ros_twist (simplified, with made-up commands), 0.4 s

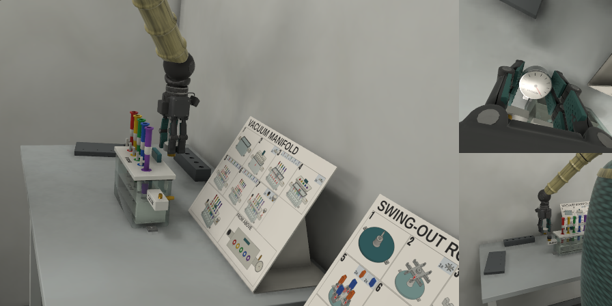R 798 -120 132, -1 0 -100, -1 -100 0, 48. Camera 124 -1520 576, 51 82 -28, 86 -50 10

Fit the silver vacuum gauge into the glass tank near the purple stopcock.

twist: {linear: {x: 0.003, y: -0.282, z: 0.058}, angular: {x: 0.01, y: 0.00, z: 0.00}}
gripper: {position: 0.043}
